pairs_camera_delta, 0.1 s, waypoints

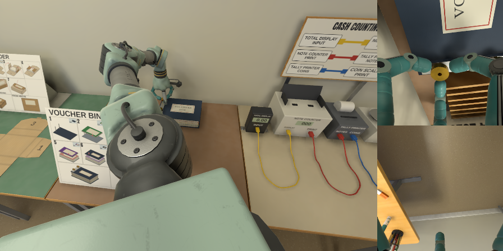R 436 799 -136, 0 68 73, 71 -52 48, 142, tips 0 -101 134, 88 51 134, -88 50 134. L -131 -135 906, 0 68 73, 27 70 -66, 29, tips 0 23 131, 19 -11 132, -20 -11 131. Base. Head 72 47. Camera 642, 0 -68 -74

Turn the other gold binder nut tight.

R: position x=+0 y=+0 z=+0 rotation rx=+0.1 ry=+0.0 rz=+0.0 index index_x=-1 index_y=-1 index_z=+1 middle middle_x=-1 middle_y=+0 middle_z=+0 | L: position x=+0 y=-2 z=-1 rotation rx=-0.1 ry=-11.6 rz=-12.5 grip=+2 thumb thumb_x=+0 thumb_y=+1 thumb_z=+1 index index_x=+1 index_y=-1 index_z=+1 middle middle_x=-1 middle_y=-1 middle_z=+1 | base forward=+0 left=+0 turn_left=-0.1 | head pan=-0.2 tilt=+0.0
